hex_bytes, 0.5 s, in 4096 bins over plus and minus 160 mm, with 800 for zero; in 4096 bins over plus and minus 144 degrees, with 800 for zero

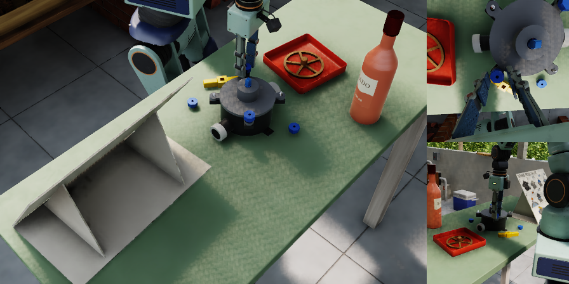R 80 886 1001, 0 100 -1, -54 0 -84, 36. Camera 992, 0 77 64, 100 0 0

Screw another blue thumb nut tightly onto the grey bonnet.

8008008008007FE4B1BCB
